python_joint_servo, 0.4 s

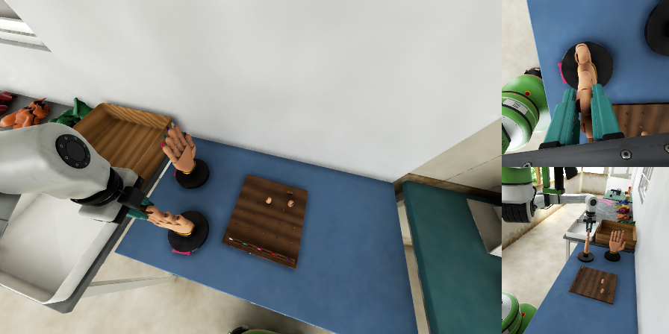R joints -105 80 88 79 -80 -90 115, 582 482 1043, 0 0 -100, 100 2 0, 19. Torso joints 535. Base. Head 10 59. Camera 509 207 1441, 51 9 -86, 17 -99 0
arm.servo_j([-1.828, 1.395, 1.532, 1.375, -1.395, -1.572, 2.006])
arm.gripper.move(0.019)
torso.move(0.535)
base.move(0.000, 0.000, 0.000)
head.move(0.172, 1.029)

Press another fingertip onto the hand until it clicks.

arm.servo_j([-1.828, 1.374, 1.543, 1.365, -1.386, -1.561, 2.013])
arm.gripper.move(0.009)
torso.move(0.534)
head.move(0.171, 1.028)
